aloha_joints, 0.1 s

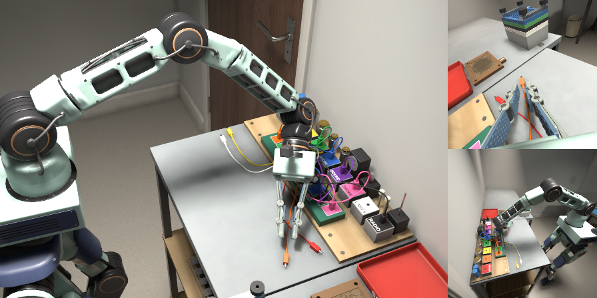R joints -9 67 -15 72 -35 74 -45, 537 -201 45, -35 -74 -58, -90 43 1, 17. Torso joints 398. Base. Camera 159 -909 1009, 22 71 -67, 95 -30 0
[-0.163, 1.164, -0.265, 1.249, -0.618, 1.291, -0.789, 0.12, 0.398, 0.000, 0.000, 0.000]

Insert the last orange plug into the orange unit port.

[-0.149, 1.158, -0.270, 1.272, -0.626, 1.264, -0.790, 0.12, 0.398, 0.000, 0.000, 0.000]
